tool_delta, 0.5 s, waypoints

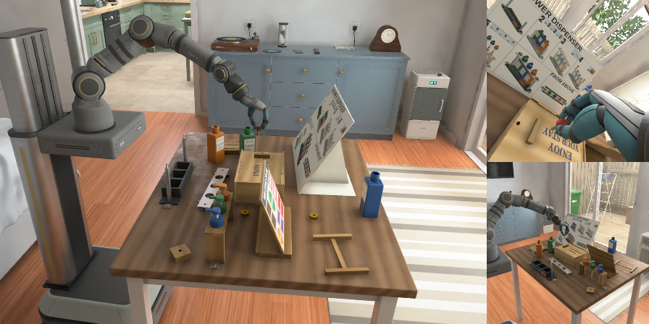R 57 497 1277, 6 100 -3, 94 -7 -34, 8, tips 13 28 104, 20 49 106, 5 48 105. Base. Camera 692, 1 44 90, 100 -1 0

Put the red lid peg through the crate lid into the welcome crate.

R548500565507502491492t502514495i498491497m500495497 B500500500
